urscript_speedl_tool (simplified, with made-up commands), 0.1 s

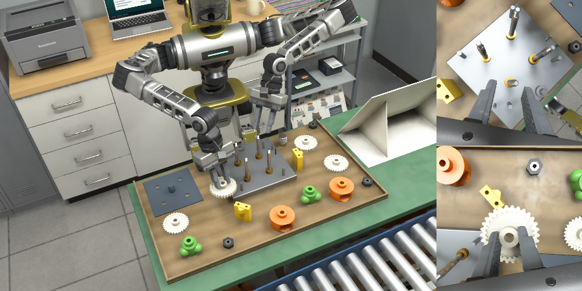R -75 924 882, 14 97 -20, -81 0 -59, 24. L 61 907 1099, -24 90 -36, -83 0 56, 35. Base. Camera 1065, -6 66 75, 100 9 0

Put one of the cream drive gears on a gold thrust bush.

right: speedl(in_tool([-0.043, -0.196, -0.094, 0.00, 0.00, 0.00]), a=5)
right: rq_move(223)
left: speedl(in_tool([-0.102, -0.082, -0.032, 0.23, -0.35, -0.58]), a=5)
left: rq_move(173)
set_base([0.000, 0.000, 0.00])
